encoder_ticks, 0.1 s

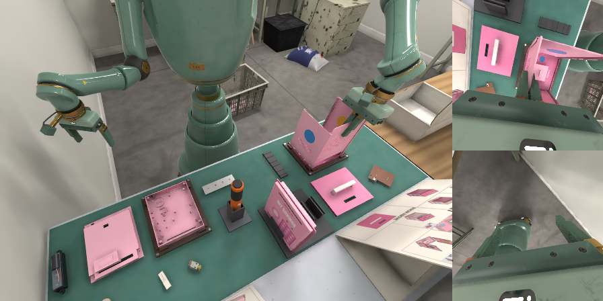R joints 28 -7 17 92 105 148 101, 463 -293 90, 0 0 -100, 0 -100 0, 110. L joints 38 92 -57 96 122 -69 -37, 368 514 170, 15 -22 -96, -82 -57 0, 1. Torso joints 407. Camera 860 218 637, -61 -9 -79, -15 99 1
2369,1970,2239,3093,3248,3737,3198,110,2485,3089,1404,3140,3433,1269,1622,1,407

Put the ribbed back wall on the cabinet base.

2369,1970,2239,3094,3248,3737,3198,110,2471,3074,1393,3125,3417,1297,1605,0,407
